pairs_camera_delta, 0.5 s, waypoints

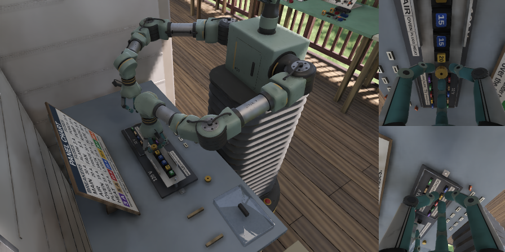R -258 -81 1203, 1 72 69, 85 -37 37, 14, tips 0 -15 147, 13 8 147, -13 7 147. L -154 86 1097, 1 72 69, -47 61 -63, 34, tips 0 25 146, 22 -12 146, -21 -13 147. Base. Camera 901, -1 -72 -69

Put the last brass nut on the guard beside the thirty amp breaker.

R: position x=+0 y=+0 z=+0 rotation rx=+0.1 ry=+0.0 rz=+0.0 grip=-1 index index_x=+0 index_y=+0 index_z=+0 middle middle_x=+0 middle_y=+0 middle_z=+0 | L: position x=+20 y=-10 z=-24 rotation rx=+0.0 ry=+3.0 rz=+2.8 grip=+1 thumb thumb_x=+0 thumb_y=+1 thumb_z=+0 index index_x=+1 index_y=-1 index_z=+1 middle middle_x=-1 middle_y=-1 middle_z=+0 | base forward=+0 left=+0 turn_left=+0.0
